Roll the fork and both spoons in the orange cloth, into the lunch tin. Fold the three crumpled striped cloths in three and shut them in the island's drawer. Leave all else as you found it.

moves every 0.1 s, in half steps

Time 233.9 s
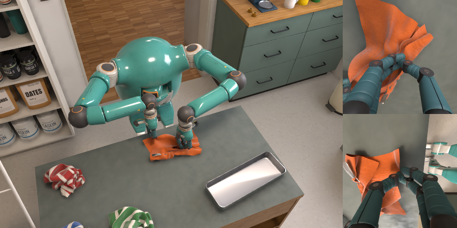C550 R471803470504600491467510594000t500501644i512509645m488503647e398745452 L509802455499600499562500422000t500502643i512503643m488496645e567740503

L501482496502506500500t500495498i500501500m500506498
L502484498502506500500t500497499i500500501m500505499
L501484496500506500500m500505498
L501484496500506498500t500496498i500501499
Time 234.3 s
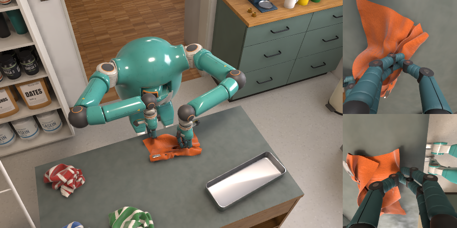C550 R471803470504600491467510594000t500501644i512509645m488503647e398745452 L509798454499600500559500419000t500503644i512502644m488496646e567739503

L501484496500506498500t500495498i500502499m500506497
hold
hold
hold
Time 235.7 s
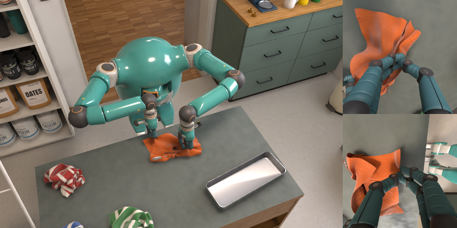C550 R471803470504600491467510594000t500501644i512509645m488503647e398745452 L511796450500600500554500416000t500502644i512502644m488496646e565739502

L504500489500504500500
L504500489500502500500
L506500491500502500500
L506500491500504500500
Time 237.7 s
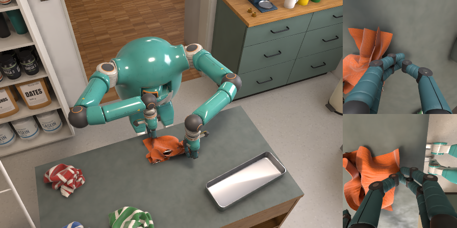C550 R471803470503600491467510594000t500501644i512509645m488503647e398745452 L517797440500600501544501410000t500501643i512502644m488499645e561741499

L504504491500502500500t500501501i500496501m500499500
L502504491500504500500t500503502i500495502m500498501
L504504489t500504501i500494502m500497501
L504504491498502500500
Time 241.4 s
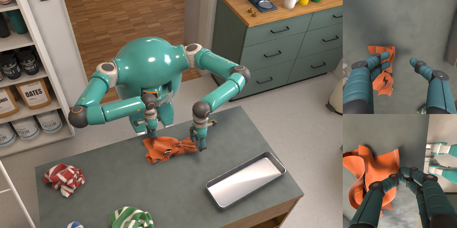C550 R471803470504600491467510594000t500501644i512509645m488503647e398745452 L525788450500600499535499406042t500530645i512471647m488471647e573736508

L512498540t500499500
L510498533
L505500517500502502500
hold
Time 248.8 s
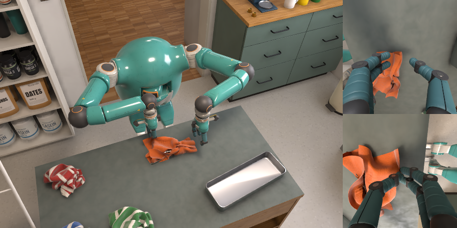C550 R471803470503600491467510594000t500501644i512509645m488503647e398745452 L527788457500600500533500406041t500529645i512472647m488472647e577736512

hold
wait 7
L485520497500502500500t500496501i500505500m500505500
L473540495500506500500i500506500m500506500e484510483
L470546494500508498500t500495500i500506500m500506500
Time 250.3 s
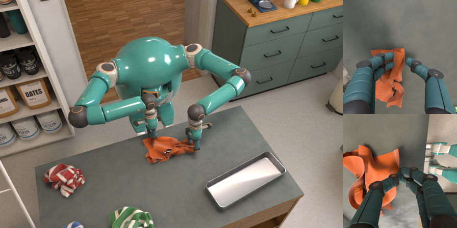C550 R471803470503600491467510594000t500501644i512509645m488503647e398745452 L520800455501600500527500404024t500521645i512480647m488480647e574741507

L498526500
L500522500
L500518500
L500516500
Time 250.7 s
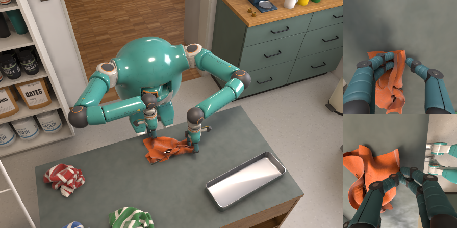C550 R471803470503600491467510594000t500501644i512509645m488503647e398745452 L520805455501600500527500404024t500521646i512480647m488480647e574743507

L500512500
L500506500
hold
hold
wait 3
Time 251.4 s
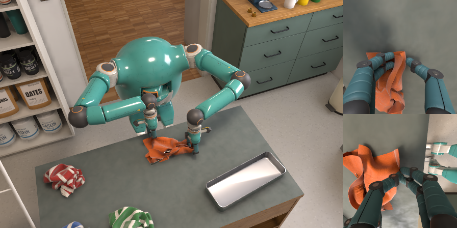C550 R471803470503600491467510594000t500501644i512509645m488503647e398745452 L520806455500600500527500404024t500521646i512480647m488480647e574744506

Rt500517489i500490495m500483491 Lt500495500i500505500m500505500
Rt500525482i500483492m500476486 Li500506500m500506500
Rt500526481i500483491 Lt500494500i500506500m500506500
Rm500475486 Lt500494500i500506500m500506500
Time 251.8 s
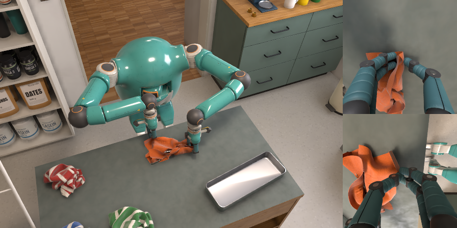C550 R471803470503600491467510594000t500501644i512506643m488502646e398745452 L520806455501600500527500404013t500516646i512485647m488485647e574744506

Rt500526481i500485492 Lt500495500i500506500m500506500
Lt500494500i500506500m500506500
Lt500494500i500506500m500506500
Lt500494500i500506500m500506500
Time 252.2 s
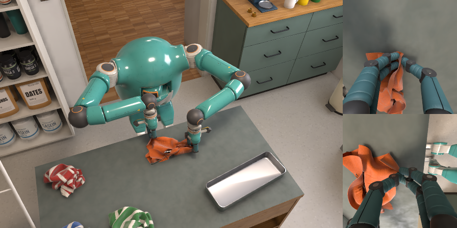C550 R471803470503600491467510594000t500501644i512506643m488502647e398745452 L520806455501600500527500404001t500509646i512491647m488491647e574744507

Lt500494499i500506499m500507499
Lt500493499i500508499m500508499
Lt500493497i500507497m500507497
Lt500480490i500517492m500516492
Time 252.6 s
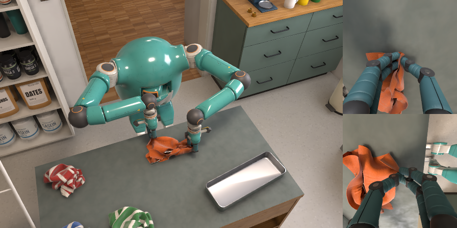C550 R471803470503600491467510594000t500501644i512506643m488502647e398745452 L520806455501600500527500404000t500509647i512492648m488493648e574744507

Lt500470481i500526486m500525486
Lt500467478i500529484m500528484
hold
Li500528484
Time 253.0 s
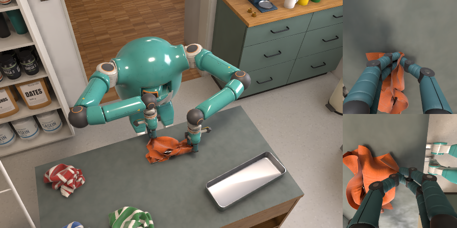C550 R471803470503600491467510594000t500501644i512506643m488502647e398745452 L520806455501600500527500404000t500507646i512493648m488494648e574744507

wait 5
L502500498
L504496497500498500500
L505492495500496502500
L507492495500494502500
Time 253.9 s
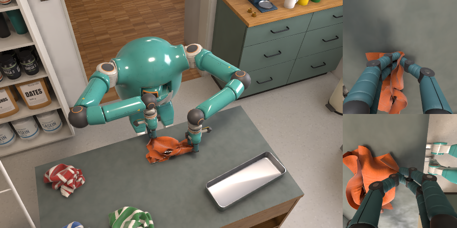C550 R471803470503600491467510594000t500501644i512506643m488502647e398745452 L520806455500600500528500404000t500507646i512493648m488494648e574744507

L507492495
L507492495500496500500
L507492493500494500500
L507492493500494500500
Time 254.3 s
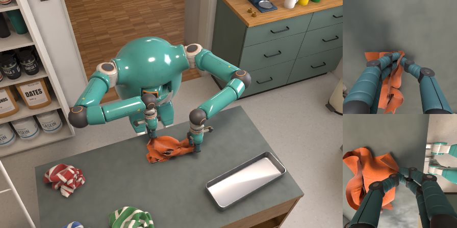C550 R471803470503600491467510594000t500501644i512506643m488502647e398745452 L522804453500600500532501405000t500507646i512494648m488493648e574743507

L507494493500496500500
L507494493500496500500
L507496493500494500500
L507496493500494500500
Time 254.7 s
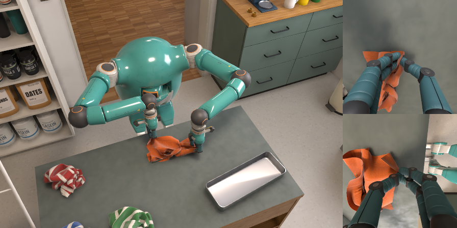C550 R471803470503600491467510594000t500501644i512506643m488502647e398745452 L523803452499600500536501407000t500507646i512494648m488493648e574743507

L509498492500496500500
L509498492500496500500
L509498492500496500500
L509498492500496500500
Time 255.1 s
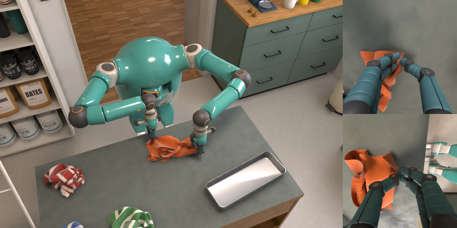C550 R471803470503600491467510594000t500501644i512506643m488502647e398745452 L525802450499600501539501408000t500507646i512494648m488493648e574743507

L509498492
L507498493500496500500
L509498492
L509498492500496498500
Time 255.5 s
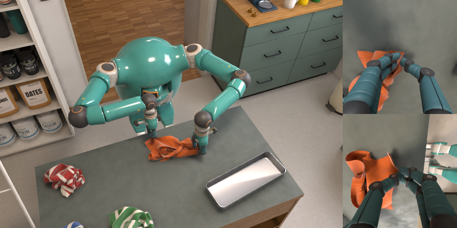C550 R471803470504600491467510594000t500501644i512506643m488502647e398745452 L527802448499600501541501409000t500507646i512494648m488493648e574743507

L509498492
L508500490500496500500
L508500490
L509498492498496500500
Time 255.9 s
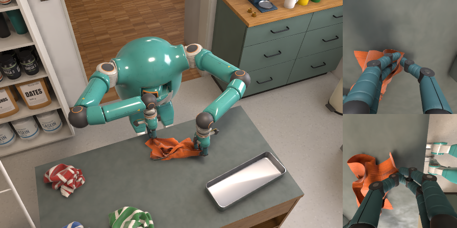C550 R471803470504600491467510594000t500501644i512506643m488502647e398745452 L528802447500600501543501410000t500507646i512494648m488493648e573743506

L509498492498496500500
L509498492500496500500
L508500490
L508500490500496500500
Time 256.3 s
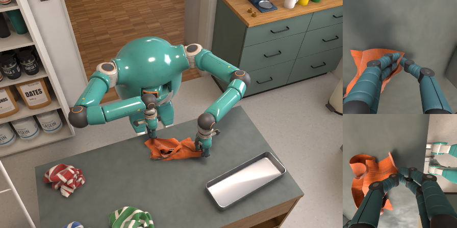C550 R471803470504600491467510594000t500501644i512506643m488502647e398745452 L530801445500600501545501411000t500507646i512494648m488493648e573743506

L511500492
L511498492500496500500
L510498490
L510500490500496498500
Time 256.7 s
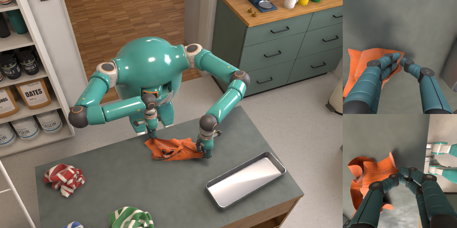C550 R472803470504599491467510594000t500501644i512506643m488502646e398745452 L532801443499600501547501412000t500507646i512494648m488493648e572743506

L510500490
L509500492498496500500
L507500495
hold
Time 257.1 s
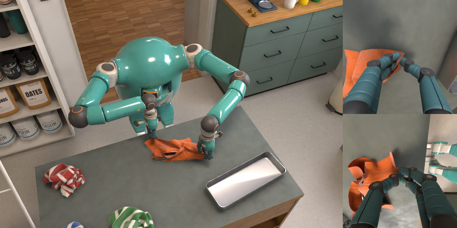C550 R472803470504599491467510594000t500501644i512506643m488502646e398745452 L533801442499600500549501413000t500506646i512494648m488492648e572744506

hold
hold
hold
hold
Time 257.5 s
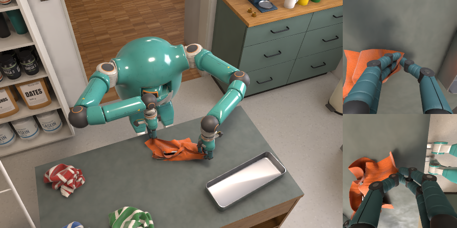C550 R472803470504599491467510594000t500501644i512506643m488502646e398745452 L533801442499600500549501413000t500506646i512494648m488492648e572744506

hold
hold
hold
hold
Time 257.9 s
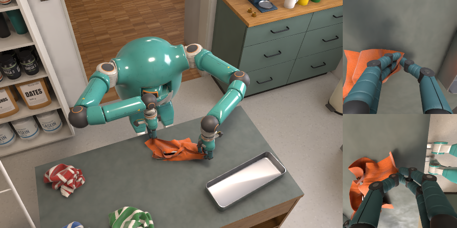C550 R472803470504599491467510594000t500501644i512506643m488502646e398745452 L533801442499600500549501413000t500506646i512494648m488492648e572744506

hold
hold
hold
hold
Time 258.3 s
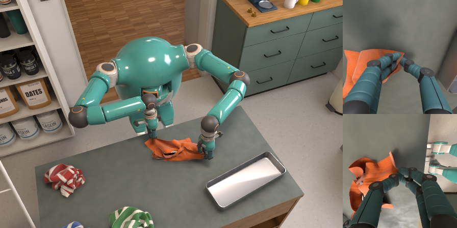C550 R472803470504599491467510594000t500501644i512506643m488502646e398745452 L533801442499600500549501413000t500506646i512494648m488492648e572744506

hold
hold
hold
hold
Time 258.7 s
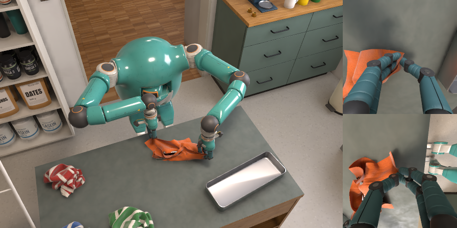C550 R472803470504599491467510594000t500501644i512506643m488502646e398745452 L533801442499600500549501413000t500506646i512494648m488492648e572744506

hold
L506498497
L507498497500498498500
L509498496
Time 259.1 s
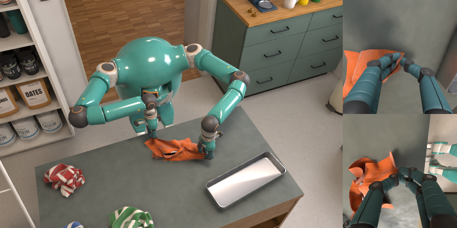C550 R472803470504599491467510594000t500501644i512506643m488502646e398745452 L533801442500600500549500413000t500506646i512495648m488492648e572743506

L509500496500496500500
L511500496
L511500494
L511498494500496498500
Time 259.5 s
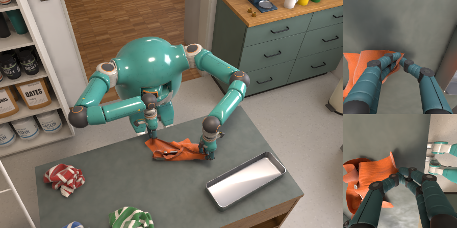C550 R472803470504599491467510594000t500501644i512506643m488501646e398745452 L535801441499600501550501413000t500506645i512495648m488491649e572744506

L511498496
L509500496
Rm500477486 L509500496
Rt500527480 L509500496500496498500
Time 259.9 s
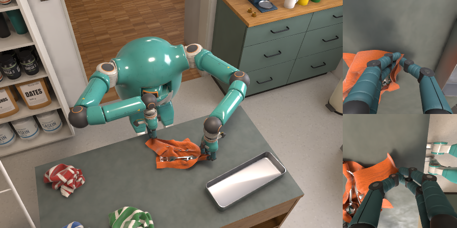C550 R472803470504599491467510594000t500500644i512506643m488501646e398745452 L536801440500600501551501414000t500506645i512494648m488492648e572744506

L509500496
L507500497
L507500497498498500500
L507500497
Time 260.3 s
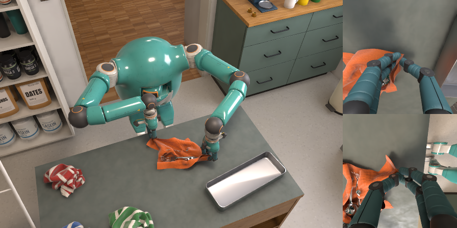C550 R471803470504599491467510594000t500500644i512506643m488501646e398745452 L538801440500600500553500415000t500506645i512494648m488492648e573744506

L509500496500498500500
L509498496
L507498497500498498500
L507500497500496498500
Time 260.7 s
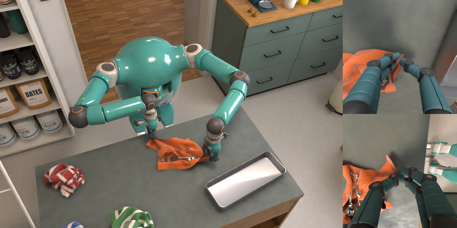C550 R472803470504599491467510594000t500501644i512506643m488501646e398745452 L539801439500600500554500416000t500506645i512494648m488492648e573744506

L509500496
L509500496
L509500496
L510500498500496498500
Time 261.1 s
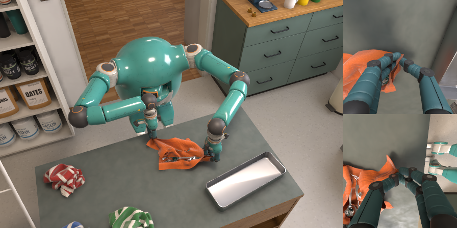C550 R472803470504599491467510594000t500501644i512506643m488501646e398745452 L540801438500600501555500416000t500506645i512495648m488492648e572744506

L510500498
L511498496
L511498496498498500500
L509500496
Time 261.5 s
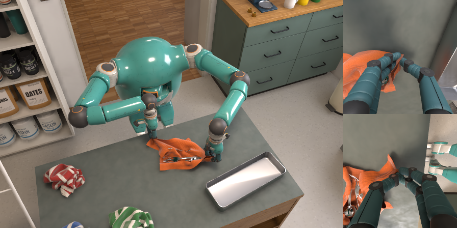C550 R472803470504599491467510594000t500501644i512506643m488501646e398745452 L541801438500600500556500417000t500506645i512495648m488491649e573744506

L511500496500496498500
hold
hold
hold
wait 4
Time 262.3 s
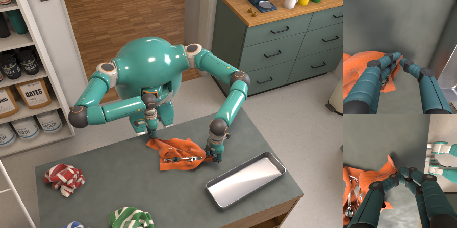C550 R472803470504599491467510594000t500501644i512506643m488501646e398745452 L542801438500600500557500418000t500506645i512495648m488491649e573744506

hold
hold
hold
hold
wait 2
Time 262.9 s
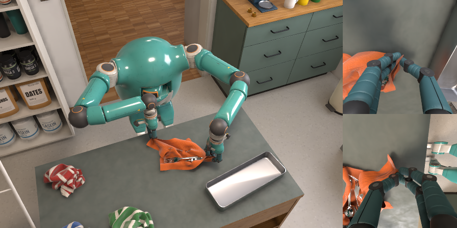C550 R472803470504599491467510594000t500501644i512506643m488501646e398745452 L542801438500600500557500418000t500506645i512495648m488491649e573744506

hold
hold
hold
hold
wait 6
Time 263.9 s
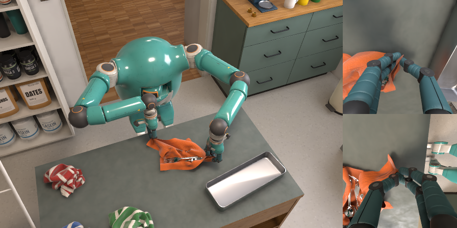C550 R472803470504599491467510594000t500501644i512506643m488501646e398745452 L542801438500600500557500418000t500506645i512495648m488491649e573744506

hold
hold
hold
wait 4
R494502503
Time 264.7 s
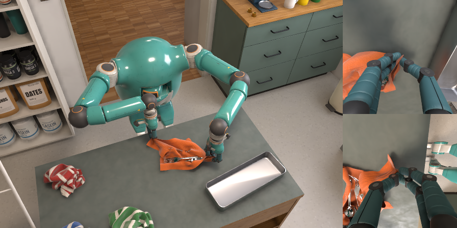C550 R472803470504599491467510594000t500501644i512506643m488501646e398745452 L542801438500600500557500418000t500506645i512495648m488491649e573744506

R493502503
R491502506
R491500506
R489500506
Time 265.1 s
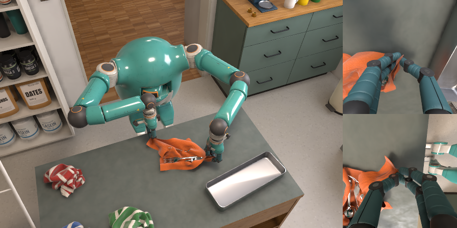C550 R471803470504599490467510594000t500501644i512506643m488501646e397745452 L542801438500600500557500418000t500505645i512495648m488491649e573744506

R489502506 Lt500470480
R489502508
R489502508
R489502508
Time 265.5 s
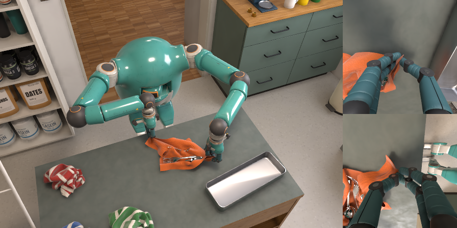C550 R470803471504599490467511594000t500501644i512506643m488500646e396745452 L542801438500600500556500417000t500505645i512495648m488490649e573744506

R489502506
R489502506500500502500
R489502506
R487502509
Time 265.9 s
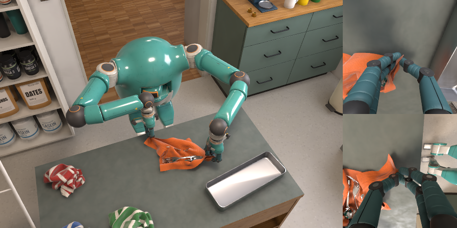C550 R469803472504599490467511594000t500501644i512506643m488500646e395745453 L542801438500600501556500417000t500505645i512495648m488489649e573744506

R487502509
R487502507
R489504506
R487502509 L509498496
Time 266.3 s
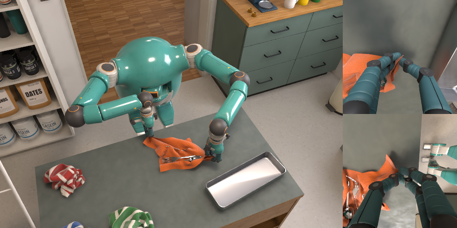C550 R467803472504599490467511594000t500500644i512506643m488500646e394745453 L542801438500600501556501417000t500504645i512495647m488488649e573744506

R487502509
R487502509 Lm500534482
R487504509
R487502507 L509500496
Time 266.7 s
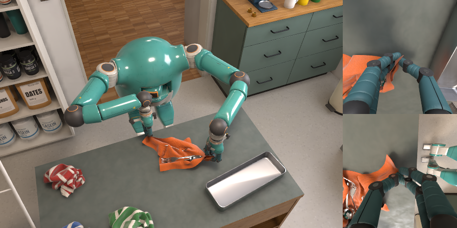C550 R466803473504599490467511594000t500500645i512506643m488500646e393745453 L542801438500600501556501417000t500503645i512495648m488487650e573744506

hold
hold
hold
hold
hold
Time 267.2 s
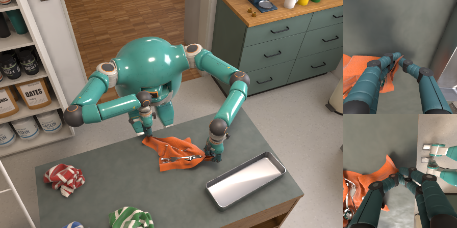C550 R466803473504599490467511594000t500500645i512506643m488500646e393745453 L542801438500600501556501417000t500503645i512495648m488487650e573744506

hold
hold
hold
hold
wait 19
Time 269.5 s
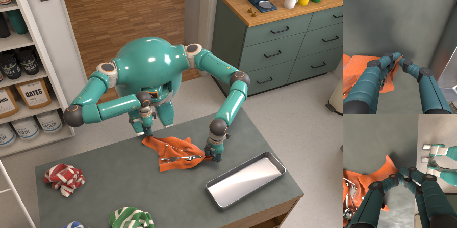C550 R466803473504599490467511594000t500500645i512506643m488500646e393745453 L542801438500600501556501417000t500503645i512495648m488487650e573744506

L504500491498500498500
L499502486498502498500
L497502482500504498500
L497502482500504498500
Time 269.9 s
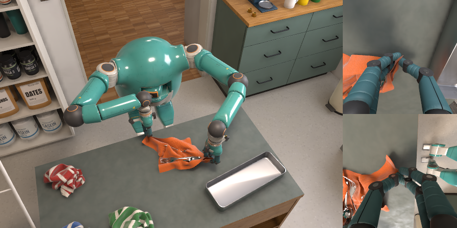C550 R466803473504599490467511594000t500500645i512506643m488500646e393745453 L540802435500600501553501415000t500503645i512495647m488487649e570745504

L497504484497504496500
R495502505 L497504484497504496500
L495504485498504498500
L495504485498504498500
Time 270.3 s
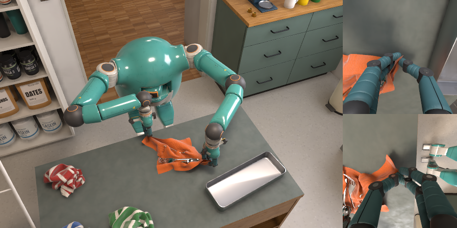C550 R466803473504599490467511594000t500500645i512506643m488500646e393745453 L537803433500600500550500413000t500503645i512495647m488488649e567745502

L495506485500506498500
L495506487500510498500
L493506487498510498500
L493508487498510498500
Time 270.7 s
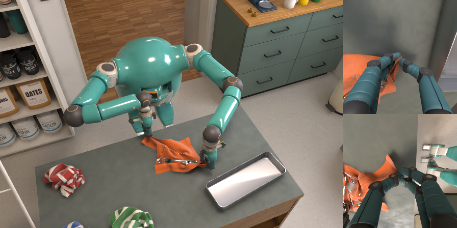C550 R466803473504599490467511594000t500500645i512506643m488500646e393745453 L534805430501600500542499409000t500503645i512495647m488488649e563747499

L493510487500510500500
L495508487500510500500
L498504490
hold
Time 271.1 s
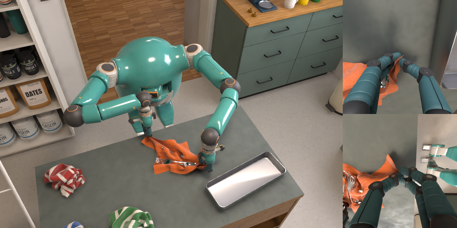C550 R466803473504599490467511594000t500500644i512506643m488500646e393745453 L533806428500600500537500407000t500503645i512495647m488489649e561748498

hold
L504500499
hold
hold
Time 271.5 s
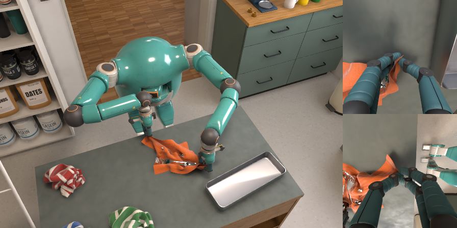C550 R466803473504599490467511594000t500500644i512506643m488500646e393745453 L533806429500600500537500407000t500503645i512495647m488489649e561748498

L500500500500500500500
hold
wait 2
Li500526485
Lt500480487i500519489m500525487
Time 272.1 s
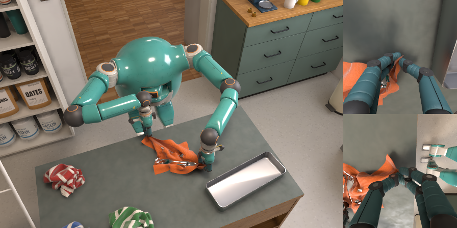C550 R465803473504599490467511594000t500500644i512506643m488500646e393745453 L532806429500600500537500407000t500503645i512495647m488489649e561748498

Lt500499496i500501496m500507494
Lt500517501i500486499m500491498
Lt500521501i500482499m500487498
Lt500522502i500482500m500488498
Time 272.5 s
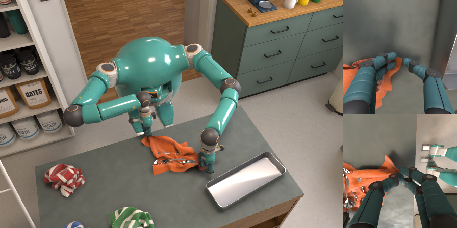C550 R465803474503599490467510594000t500500644i512506643m488500646e393745453 L533806429500600500537500407020t500519645i512482646m488481647e561748498

Lt500510501i500491501m500493500
Lt500502500
hold
Li500501500m500501500
